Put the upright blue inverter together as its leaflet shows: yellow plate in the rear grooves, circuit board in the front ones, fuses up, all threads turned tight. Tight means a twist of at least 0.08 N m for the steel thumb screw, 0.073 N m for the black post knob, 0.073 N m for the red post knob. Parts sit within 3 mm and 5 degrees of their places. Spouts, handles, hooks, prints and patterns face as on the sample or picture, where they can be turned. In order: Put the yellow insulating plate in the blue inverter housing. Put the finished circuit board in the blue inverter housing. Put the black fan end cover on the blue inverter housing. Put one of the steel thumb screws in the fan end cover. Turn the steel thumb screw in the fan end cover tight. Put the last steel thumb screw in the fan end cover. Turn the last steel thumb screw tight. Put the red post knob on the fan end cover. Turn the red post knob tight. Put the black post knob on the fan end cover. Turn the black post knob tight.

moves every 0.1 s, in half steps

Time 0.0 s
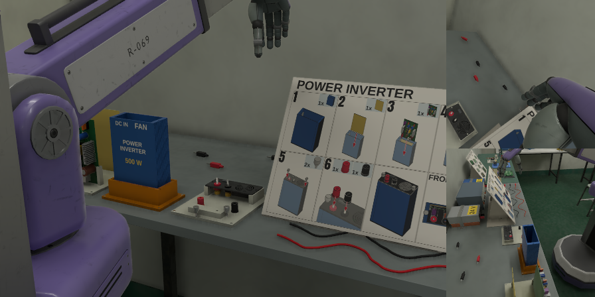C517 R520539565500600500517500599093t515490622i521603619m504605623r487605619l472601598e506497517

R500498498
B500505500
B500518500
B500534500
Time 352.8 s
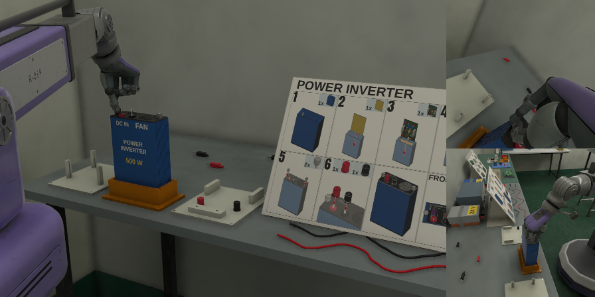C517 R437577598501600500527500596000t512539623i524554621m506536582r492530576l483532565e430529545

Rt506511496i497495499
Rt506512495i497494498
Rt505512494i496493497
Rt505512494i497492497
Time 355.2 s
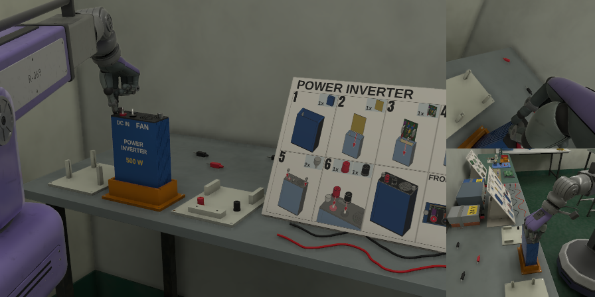C517 R436577598501600500527500596000t517541622i520554621m506535582r492530576l483532565e430529545

hold
Rt501510495
Rt498496501i498508502
Rt498493501i498511502
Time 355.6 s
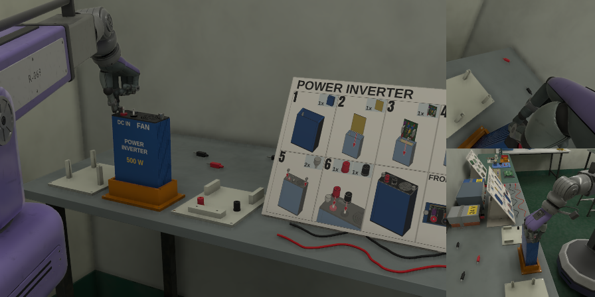C517 R437577598501600500527500596000t518542621i518555621m506535582r492530576l483532565e430529545

Rt498492501i498511502
Rt496494500i501506501
Rt492499499i505501500
Rt489503500i510497500
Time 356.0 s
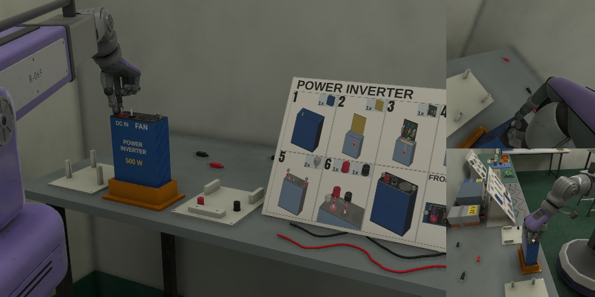C517 R437577598501600500527500596000t514535622i518565623m506535582r492530576l483532565e431529545

Rt489505500i510495499
Rt493507500i506494499
Rt499509498i499492498
Rt504513497i495488497
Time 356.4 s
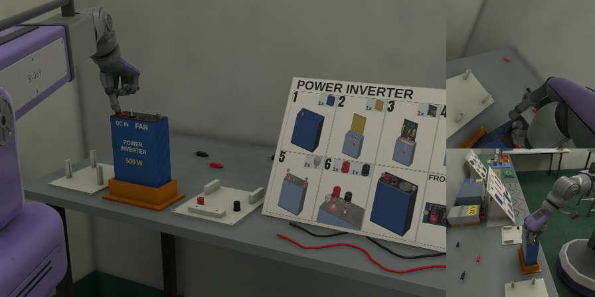C517 R437577598501600500527500596000t509538623i527558622m506536583r492530576l483532565e430529545

Rt506515496i494488497
Rt507511497i497494498
Ri497495498
Rt506511495
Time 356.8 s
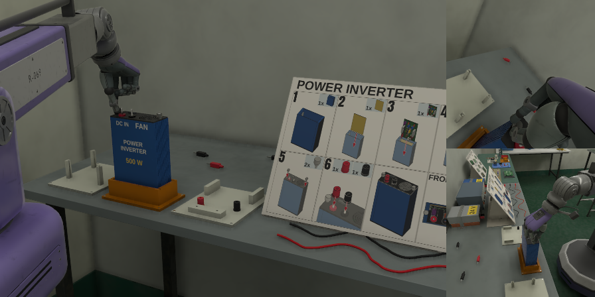C517 R437577598501600500527500596000t512539623i523554621m506536582r492530576l483532565e430529545

Rt506512495i497494498
Rt506513494i497494498
Rt506513494
Rt504512494i498494497
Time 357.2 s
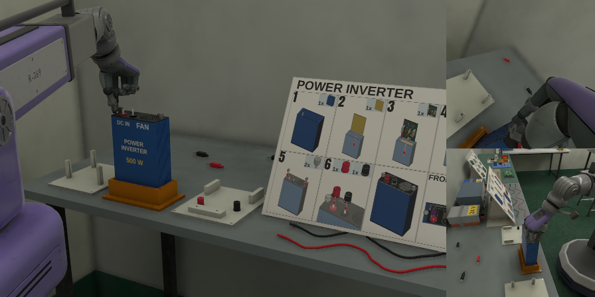C517 R436577598501600500527500596000t518543621i519554621m506535582r492530576l483532565e430529545

Ri498494498
hold
Rt498494501i498509502
Rt498491501i498512502
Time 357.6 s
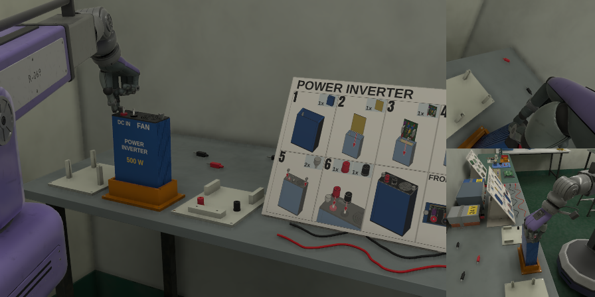C517 R437577598501600500527500596000t518541621i517558621m506535582r492530576l483532565e430529545

Rt497492501i499511502
Rt493496500i504504501
Rt490501500i509499499
Rt489505500i511496499
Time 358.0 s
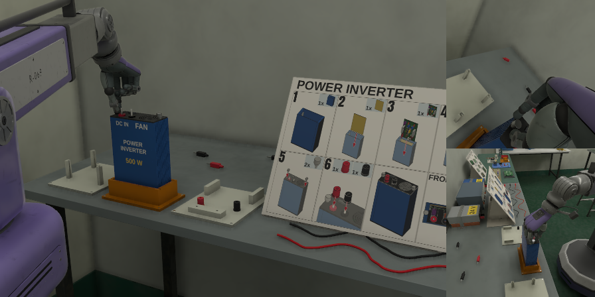C517 R437577598501600500527500596000t511535622i522564622m506535582r492530576l483532565e431529545

Rt491506500i507494499
Rt496508499i501493499
Rt502511498i496490498
Rt506514497i495488497
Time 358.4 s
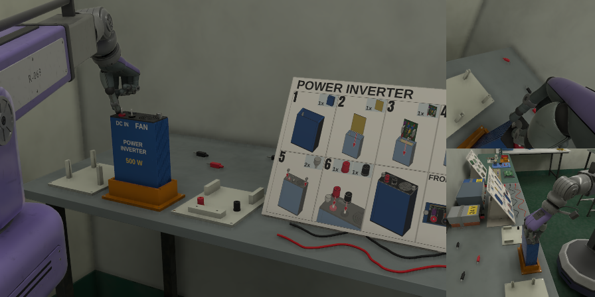C517 R437577598501600500527500596000t510539623i525555621m506536582r492530576l483532565e430529545

Rt507511497i496493498
Rt507511497
Rt506511496
Rt506512495i497494498
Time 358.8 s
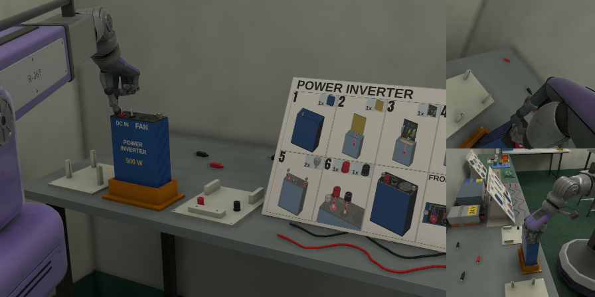C517 R437577598501600500527500596000t513539623i522555621m506536582r492530576l483532565e430529545

Rt506512494
Rt507513494i497493498
Rt505513494
Ri498493498
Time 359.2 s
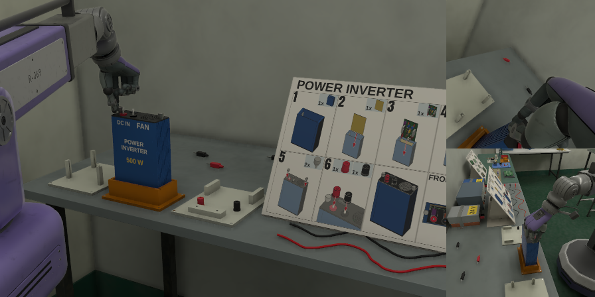C517 R437577598501600500527500596000t519543621i519554621m506535582r492530576l483532565e430529545

hold
Rt497495501i497508502
Rt498492501i498511502
Rt498492501i498511502
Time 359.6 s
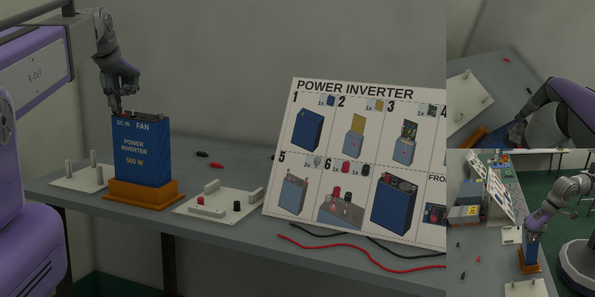C517 R437577598501600500527500596000t517537622i516563622m506535582r492530576l483532565e430529545

Rt495495500i502506501
Rt491499500i507501500
Rt489503500i511497500
Rt490506500i510495499
